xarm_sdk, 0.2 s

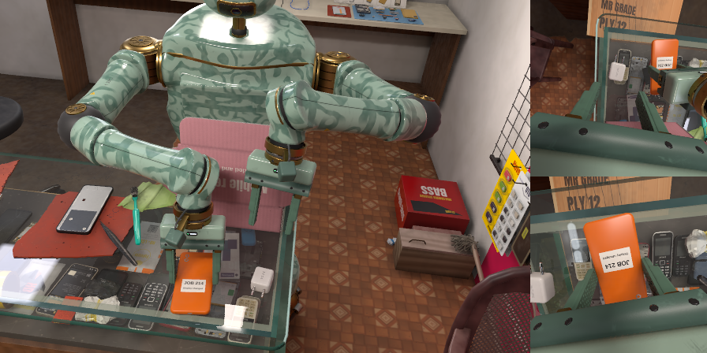R 634 -27 16, 20 1 -98, 8 -100 0, 68. L 601 108 137, 22 -9 -97, -20 -98 5, 56. Base. Camera 1199 102 661, -81 -1 -58, -6 100 6
right.set_servo_cartesian([633.9, -26.8, 16.3, 180.0, -11.6, 4.5])
right.set_gripper_position(528)
left.set_servo_cartesian([601.3, 108.3, 136.9, 177.3, -13.7, -10.7])
left.set_gripper_position(431)
base.move(0.0, 0.0, 0.0)

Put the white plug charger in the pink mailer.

right.set_servo_cartesian([634.4, -26.9, 15.4, 180.0, -11.5, 4.4])
right.set_gripper_position(452)
left.set_servo_cartesian([601.6, 108.3, 136.6, 177.2, -13.7, -10.7])
base.move(0.2, 0.2, 0.0)
